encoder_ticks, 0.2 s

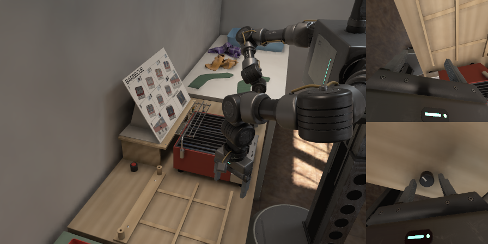R joints 75 41 -125 130 -60 -37 -27, 292 -280 26, 0 0 -100, 33 -94 0, 56. L joints 108 54 -124 115 -68 1 18, 451 388 193, 0 0 -100, 76 -65 0, 94. Torso joints 801. Base. Camera 536 1084 859, 8 -84 -53, -99 -11 2
2899,2512,623,3525,1368,1632,1745,56,3274,2667,638,3356,1274,2062,2248,94,801,0,0,2048

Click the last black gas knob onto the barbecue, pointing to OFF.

2886,2512,617,3506,1391,1624,1720,56,3273,2667,638,3356,1275,2061,2248,94,802,0,0,2048
